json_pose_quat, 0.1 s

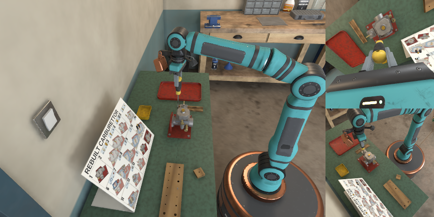R 636 49 291, 0 1 -100, -1 100 1, 31. Camera 338 846 871, 33 -67 -66, -91 -41 -4
{"arm": {"position": [0.636, 0.049, 0.291], "rotation": [0.001, 0.004, -1.000, -0.003], "gripper": 0.031}}

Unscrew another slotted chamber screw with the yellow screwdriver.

{"arm": {"position": [0.636, 0.049, 0.289], "rotation": [0.000, -0.113, -0.994, 0.001], "gripper": 0.022}}
